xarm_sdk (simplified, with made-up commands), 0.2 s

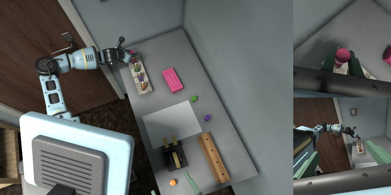R 379 -51 442, -15 99 -7, 99 15 -2, 110. L 437 700 120, 58 35 -74, 51 -86 -1, 28. Base. Camera 388 -40 1171, 3 38 -92, 94 -34 -11
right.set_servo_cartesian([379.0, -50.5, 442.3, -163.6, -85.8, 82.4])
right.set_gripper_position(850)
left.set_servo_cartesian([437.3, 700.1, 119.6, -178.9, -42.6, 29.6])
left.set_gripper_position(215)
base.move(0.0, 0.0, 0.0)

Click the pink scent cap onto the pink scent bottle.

right.set_servo_cartesian([378.9, -50.3, 442.5, -163.6, -85.8, 82.3])
left.set_servo_cartesian([437.4, 700.1, 110.6, -178.9, -42.6, 29.6])
left.set_gripper_position(97)
base.move(0.0, 0.1, 0.0)
